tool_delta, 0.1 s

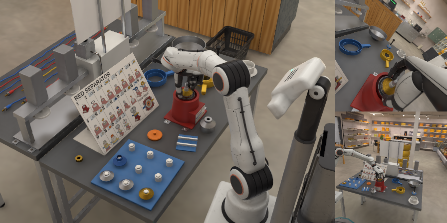R 84 1170 1526, 1 100 1, 57 -1 82, 64, tips 21 24 176, 34 109 178, 9 109 178, -14 59 86, -31 58 78. Base. Camera 2086, 0 65 76, 100 0 0

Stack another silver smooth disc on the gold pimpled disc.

R500500500500500500501t500500500i500500500m500500500r500500503l500499502 B500500500
